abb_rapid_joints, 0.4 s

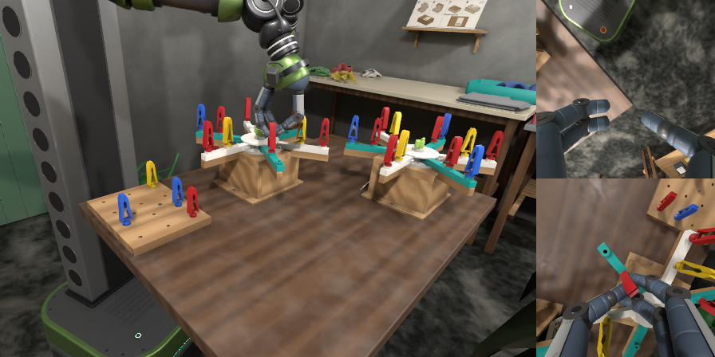R joints -35 9 75 -21 -56 -149, 486 18 153, -9 -9 -99, -98 -16 10, 0, tips 0 -4 141, 12 15 147, -12 -6 140. L joints 32 -13 106 -40 -91 -95, 303 441 206, 0 0 -100, -47 88 0, 37, tips 0 28 130, 12 -27 131, -12 -26 131. Torso joints 832. Base. Camera 770 -590 354, -40 82 -42, 89 46 5
T_ROB_R: MoveAbsJ [-34.7,9.1,75.2,-20.6,-55.7,-149.1], vmax, fine, tool0;
T_ROB_R: g_MoveTo 0.0;
T_ROB_R: Set_thumb [0.0,-3.7,140.7];
T_ROB_R: Set_index [11.5,15.3,147.0];
T_ROB_R: Set_middle [-11.5,-5.7,140.1];
T_ROB_L: MoveAbsJ [31.6,-12.5,106.4,-39.9,-90.6,-95.3], vmax, fine, tool0;
T_ROB_L: g_MoveTo 37.4;
T_ROB_L: Set_thumb [0.0,27.9,129.6];
T_ROB_L: Set_index [11.5,-26.9,130.9];
T_ROB_L: Set_middle [-11.5,-26.5,130.9];
Set_torso [832.3];
Set_base [0.0,0.0,0.0];

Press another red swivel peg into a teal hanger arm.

T_ROB_R: MoveAbsJ [-34.5,9.1,75.1,-20.4,-55.2,-149.2], vmax, fine, tool0;
T_ROB_R: Set_thumb [0.0,25.3,119.7];
T_ROB_R: Set_index [11.5,-21.3,127.3];
T_ROB_R: Set_middle [-11.5,-22.4,128.3];
T_ROB_L: MoveAbsJ [31.6,-12.5,106.4,-39.9,-90.6,-95.4], vmax, fine, tool0;
T_ROB_L: g_MoveTo 37.7;
T_ROB_L: Set_thumb [0.0,27.7,129.7];
T_ROB_L: Set_index [11.5,-27.2,130.8];
T_ROB_L: Set_middle [-11.5,-26.5,130.8];
Set_base [0.0,-0.1,0.0];
